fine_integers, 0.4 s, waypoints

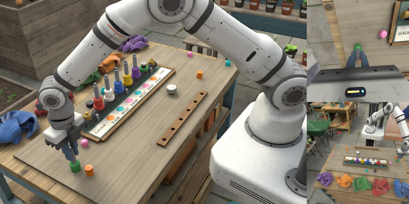R 502 412 82, -1 0 -100, 12 -99 0, 15. Base. Camera -104 746 752, 51 -61 -61, -78 -62 -4
50244,41169,8190,-31316,-1837,76,1519,0,0,0

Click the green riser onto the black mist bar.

50262,41176,9361,-31315,-1837,71,19,-2,0,-3
